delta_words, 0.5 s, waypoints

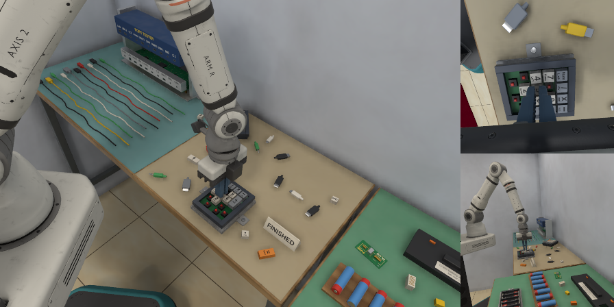R 4 606 499, -1 100 0, 68 1 73, 5. Base. Camera 1479, 3 69 72, 100 -4 0

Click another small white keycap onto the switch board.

R down 7 close 5 B500500500
